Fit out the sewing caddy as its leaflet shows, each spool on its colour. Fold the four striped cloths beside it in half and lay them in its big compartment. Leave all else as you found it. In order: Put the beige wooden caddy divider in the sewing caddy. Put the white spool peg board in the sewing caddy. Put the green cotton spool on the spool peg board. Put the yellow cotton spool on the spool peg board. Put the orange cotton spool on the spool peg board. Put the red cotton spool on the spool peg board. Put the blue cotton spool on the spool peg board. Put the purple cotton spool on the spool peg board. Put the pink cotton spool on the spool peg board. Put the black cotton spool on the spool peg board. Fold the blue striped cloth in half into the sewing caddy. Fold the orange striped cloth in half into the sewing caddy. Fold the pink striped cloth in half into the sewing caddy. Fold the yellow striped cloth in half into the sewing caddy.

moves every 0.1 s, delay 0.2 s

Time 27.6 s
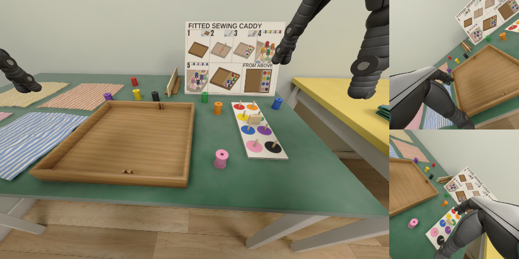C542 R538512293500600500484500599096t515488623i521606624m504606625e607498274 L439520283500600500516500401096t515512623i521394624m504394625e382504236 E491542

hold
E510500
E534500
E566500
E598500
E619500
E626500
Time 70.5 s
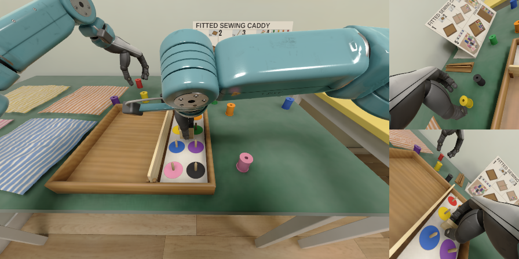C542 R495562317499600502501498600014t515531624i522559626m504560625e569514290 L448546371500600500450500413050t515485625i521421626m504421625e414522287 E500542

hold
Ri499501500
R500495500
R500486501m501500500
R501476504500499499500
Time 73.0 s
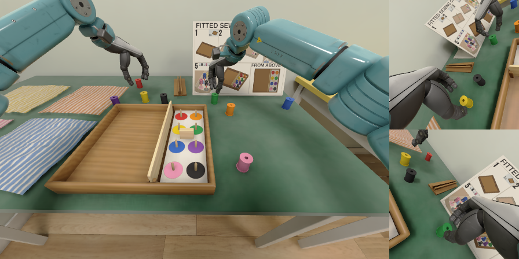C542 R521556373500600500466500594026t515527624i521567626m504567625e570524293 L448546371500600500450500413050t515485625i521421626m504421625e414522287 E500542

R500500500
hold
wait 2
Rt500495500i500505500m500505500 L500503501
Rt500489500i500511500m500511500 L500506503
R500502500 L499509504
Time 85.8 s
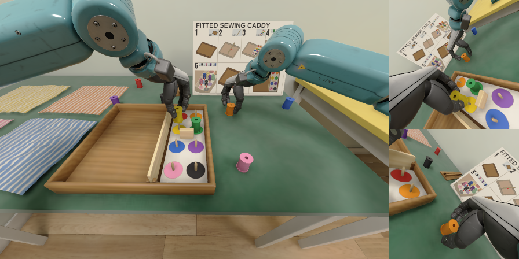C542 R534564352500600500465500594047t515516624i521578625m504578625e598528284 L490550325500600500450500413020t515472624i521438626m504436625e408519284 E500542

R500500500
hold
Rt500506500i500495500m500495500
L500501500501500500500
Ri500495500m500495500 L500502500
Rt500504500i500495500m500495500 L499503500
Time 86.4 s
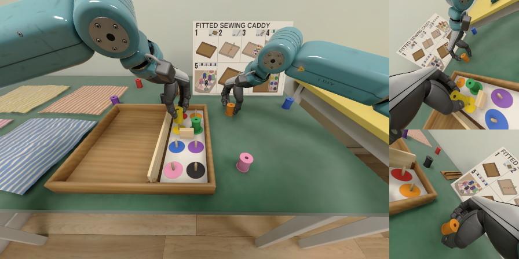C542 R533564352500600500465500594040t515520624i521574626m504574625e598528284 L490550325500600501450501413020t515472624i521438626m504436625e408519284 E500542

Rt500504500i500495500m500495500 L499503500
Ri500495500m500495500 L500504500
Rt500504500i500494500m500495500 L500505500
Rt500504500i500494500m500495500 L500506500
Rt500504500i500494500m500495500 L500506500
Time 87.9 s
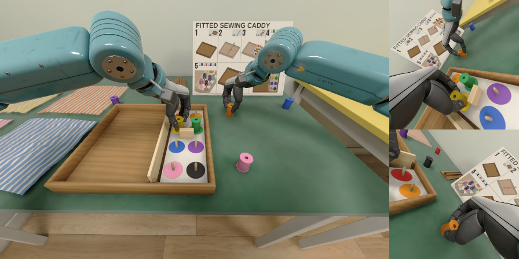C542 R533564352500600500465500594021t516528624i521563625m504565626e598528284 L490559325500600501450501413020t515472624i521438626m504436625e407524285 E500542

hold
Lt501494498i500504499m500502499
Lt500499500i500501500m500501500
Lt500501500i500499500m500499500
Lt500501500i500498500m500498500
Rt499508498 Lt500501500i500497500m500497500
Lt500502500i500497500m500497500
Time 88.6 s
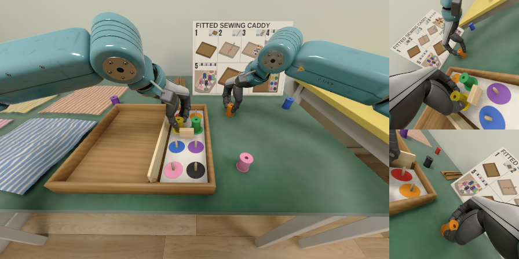C542 R533564352500600500465500594021t516528624i521563625m504565626e598528284 L490559325500600501450501413024t515474625i522436626m504435626e407524285 E500542

Lt500507500i500491500m500492500
Lt500506500
Lt500504500m500495500
hold
hold
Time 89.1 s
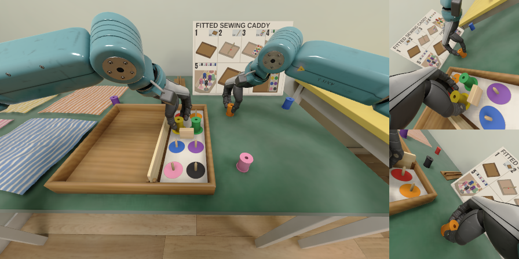C542 R533564352500600500465500594021t515528624i521563625m504565626e598528284 L490559325500600501450501413037t515479625i522428626m504427625e407524285 E500542

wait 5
L500499500
hold
hold
hold
R500496500 L500491500t500504500i499496500m500496500e499493498
R500491500 L499481501e500488497
R500485500 L495472503500499500500t500504500m500496500e500486496
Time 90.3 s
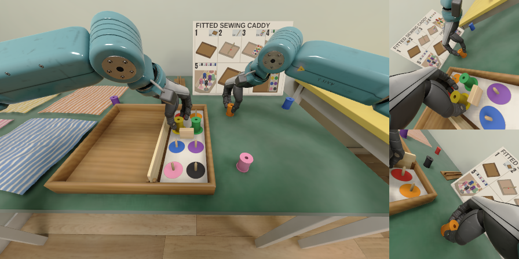C542 R533564352500600500465500594021t515528624i521563625m504565626e598528284 L490558324500600501450501413039t515480625i522427626m504427626e407522284 E500542

R500483500 L490469505500498500500e498487495
R500482500 L479478511500496500500e491493493
R500481500 L469491516500494500500e485501492
R498481500 L464499519500493500500e483503491
R497482499 L464501519500493500500
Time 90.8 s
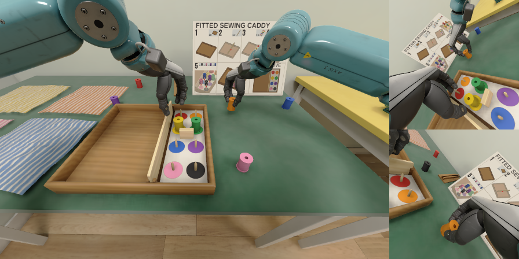C542 R534556352500600500465500594021t515528624i521563625m504565626e597524284 L483546328500600501454501411047t515484625i521423626m504422626e404518281 E500542

R493485498 L464501519500493500500
R488488497500499500500 L464502519500492500500
R485493496e491491502 L464502519500492500500
R483497495501499500500 L464501519500493500500
R482499494501498500500 L464501519500493501500
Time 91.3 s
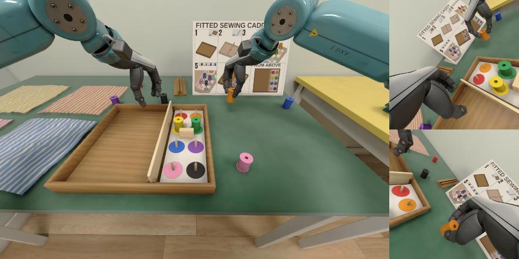C542 R530547351500600500465500594021t515528624i521563625m504565626e593520285 L464546338500600501467501406047t515484625i521423626m504422626e396521277 E500542

R482500494 L464501519500493501500
R482500495500498500500 L465501519500493500500
R482499495 L464501519500493500500e494500495
R483499495500499501500 L464501519500493500500
R483500494500499501500 L465500519500493500500
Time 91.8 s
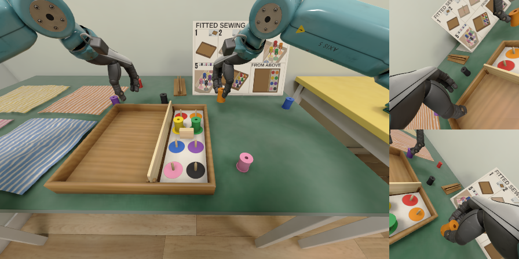C542 R520547348500600501462500592021t515528624i521563625m504565626e588518287 L444547348500600500479500402047t515484625i521423626m504422626e392523274 E500542

R482500494501498500500 L465501519500492500500
R482500494t499507498m501496498 L464501519500492501500
R482499495500498500500 L464501519501493501500
R482500495 L465501519501493500500
R483501495500499500500 L464501519500493500500
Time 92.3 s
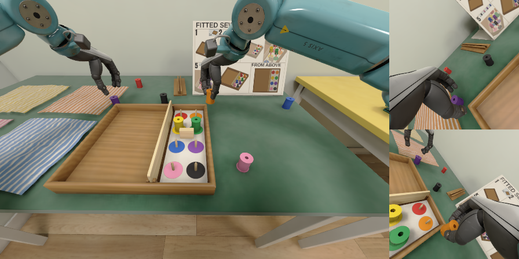C542 R511547345500600501460499591022t515527624i521563625m504565625e582517288 L425547358500600500493500400047t515484625i521423626m504422626e391524274 E500542

R484502495501499500500 L465501518500493501500e507496505
R486505496 L469501517500494501500
R489508496 L472500515501494500500
R493509498 L478501512500495500500
R495507499 L484500508
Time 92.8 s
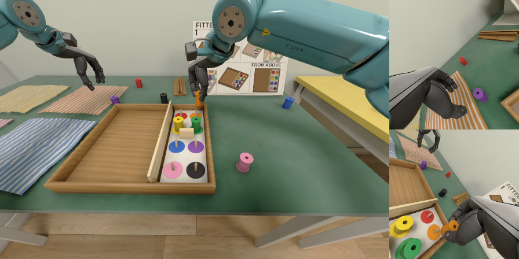C542 R502548343500600502458498591022t514527624i521563625m504565625e578517290 L407548368500600500505500400047t515484625i521423626m504422626e395523277 E500542

L492500504501499501500
R499501499
L500500500500499500500
hold
hold
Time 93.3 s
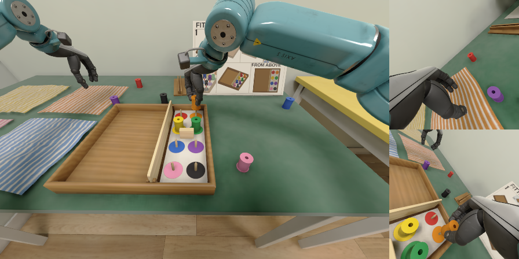C542 R501551342500600502458498591022t514527624i521563625m504565625e577518290 L401548370500600500509500400047t515484625i521423626m504422626e397523278 E500542

R501501501499500501500
R501502501498500502500
R501502501
R500502500t501509499i500496499
R500503500
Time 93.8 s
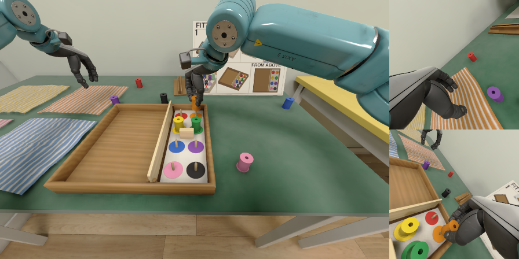C542 R501551342498600500458499591022t514527624i521563625m504565625e577519290 L401548370500600500509500400047t515484625i521423626m504422626e397523278 E500542

R500504500
R500505500
R500506500
R500507500
R500508500
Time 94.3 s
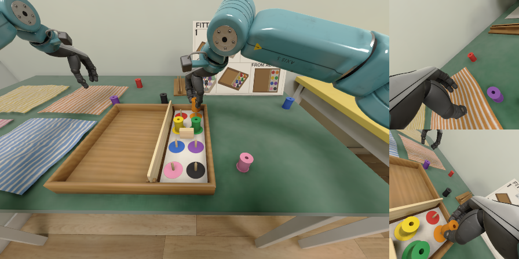C542 R501553342498600500458499591022t515527625i521563625m504565625e578520290 L401548370500600500509500400047t515484625i521423626m504422626e397523278 E500542

R500508500
R500508500
R500507500
R500506500
R500505500
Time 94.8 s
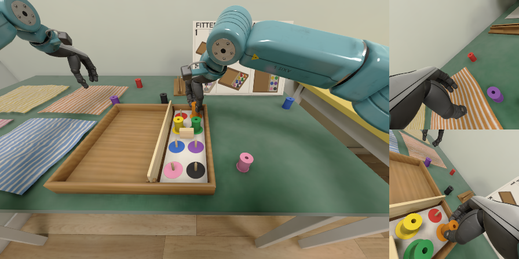C542 R501557342498600500458499591022t515527625i521563625m504565625e578522291 L401548370500600500509500400047t515484625i521423626m504422626e397523278 E500542

R500504500
hold
hold
Rt500506498i500496499m500497499
Rt500502500i500499500m500499500
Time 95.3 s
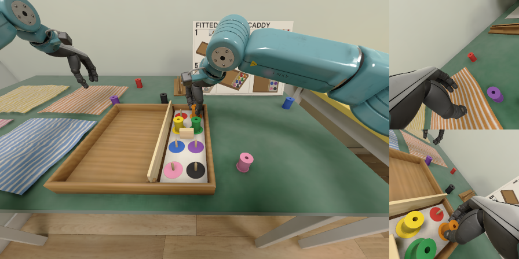C542 R501559342498600500458499591021t515527625i521563625m504565625e579523291 L401548370500600500509500400047t515484625i521423626m504422626e397523278 E500542

Rt500499500i500501500m500501500
Rt500499500i500502500
Rt500498500i500502500m500502500
Rt500498500i500503500m500503500
Rt500495500i500507500m500506500
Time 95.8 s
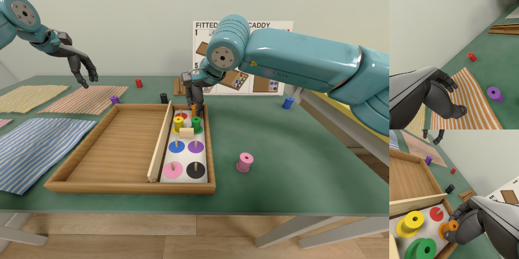C542 R501559342498600500458499591025t515525625i521565626m504566625e579523291 L401548370500600500509500400047t515484625i521423626m504422626e397523278 E500542

Rt500494500i500509500m500507500
Ri500507500m500505500
Rt501498500
hold
hold
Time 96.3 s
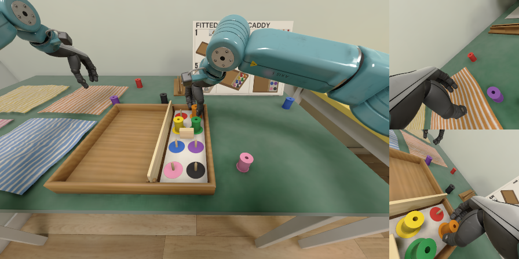C542 R501559342498600500458499591039t515520625i521574626m504574625e579523291 L401548370500600500509500400047t515484625i521423626m504422626e397523278 E500542

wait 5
R500499500
hold
hold
hold
R500490500t500496500i500504500m500504500
R501480500
R507471500
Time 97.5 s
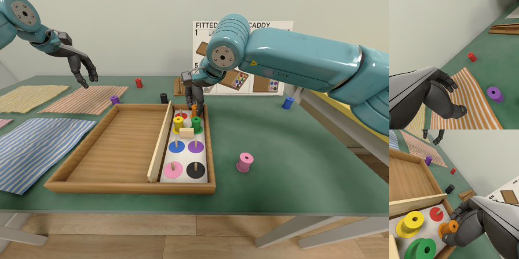C542 R501557342498600500458499591040t515519625i521575626m504574625e578522291 L401548370500600500509500400047t515484625i521423626m504422626e397523278 E500542

R515469501500502500500
R528480501500504500500
R538493501500505499500
R543500501500505499500
R544501501499505500500
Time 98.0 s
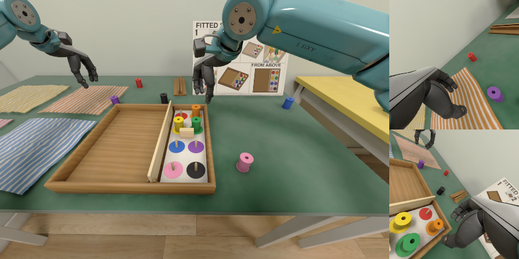C542 R512546342499600501462499593047t515516625i521578626m504578625e585517288 L401548370500600500509500400047t515484625i521423626m504422626e397523278 E500542

R544502501499505500500
R543502502500505499500e529503485
R543501502500505499500e527501484
R543501501500505500500
R543502501499506500500
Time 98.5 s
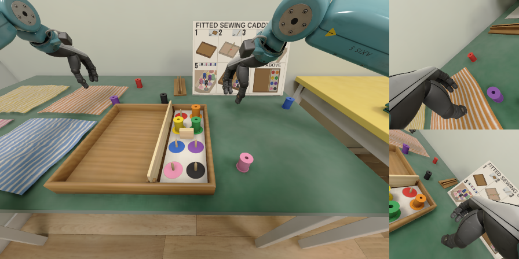C542 R533547343499600501470499595047t515516625i521578626m504578625e598519282 L401548370500600500509500400047t515484625i521423626m504422626e397523278 E500542

R543501502499506499500
R543501501500505499500
R543502501500505499500
R539502501500505499500
R534501502500504500500
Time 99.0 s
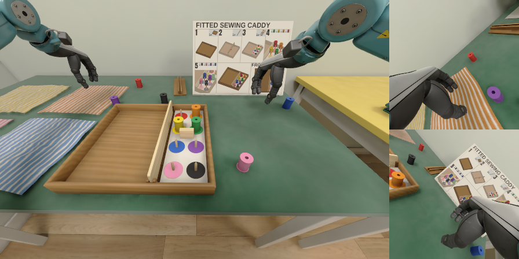C542 R558548344500600500480500598047t515516625i521578626m504578625e613523272 L401548370500600500509500400047t515484625i521423626m504422626e397523278 E500542

R526500501500503500500
R519500501500503500500
R510500500
R504500500
hold
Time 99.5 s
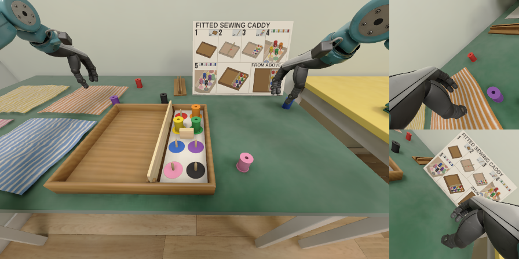C542 R571548344500600500486500599047t515516625i521578626m504578625e618525267 L401548370500600500509500400047t515484625i521423626m504422626e397523278 E500542

hold
B502500499
B510501492
B524501481
B538502470
R501503502499500500500 B546502465
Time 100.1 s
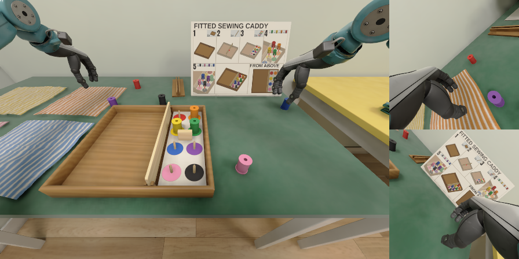C542 R571548345500600501486499599047t515516625i521578626m504578625e618525267 L401548371500600500509500400047t515484625i521423626m504422626e397523277 E500542

R500501501 B545502466
B534501473
B518501485
L499498498
hold
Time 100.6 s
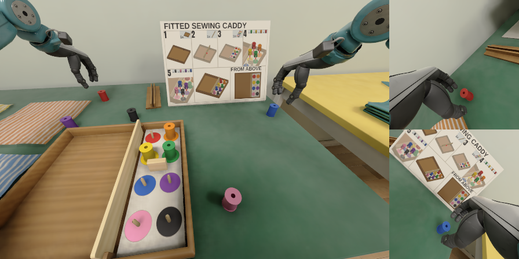C542 R571548344500600499486500599047t515516625i521578626m504578625e618524267 L401548370500600499509499400047t515484625i521423626m504422626e397522278 E500542

hold
hold
hold
hold
R500503502 L500503502
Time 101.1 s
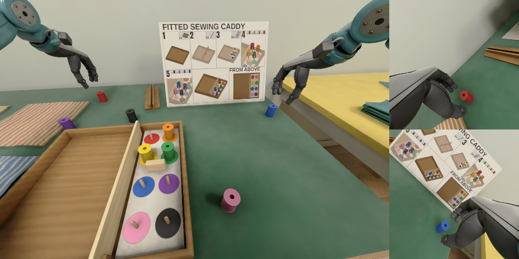C542 R571548344500600500486500599047t515516625i521578626m504578625e618525267 L401548370500600500509500400047t515484625i521423626m504422626e397523278 E500542

R500507505 L500507505
R499510508 L500510509
R499512510 L499512510
R500514510 L499514510
R500515509 L500515509
R500516506 L500515507
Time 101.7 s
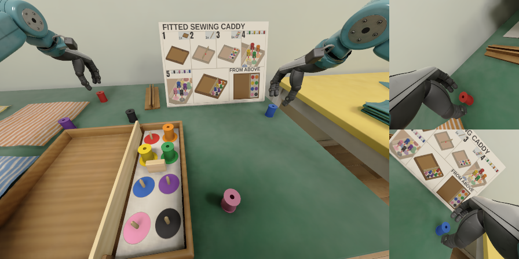C542 R571553348500600500486500599047t515516625i521578626m504578625e617527269 L401553374500600500509500400047t515484625i521423626m504422626e401525281 E500542

R500516503 L500516504
R500515501 L500515502
R500513500 L499513500
R500510500 L500510500
R500507500 L500507500
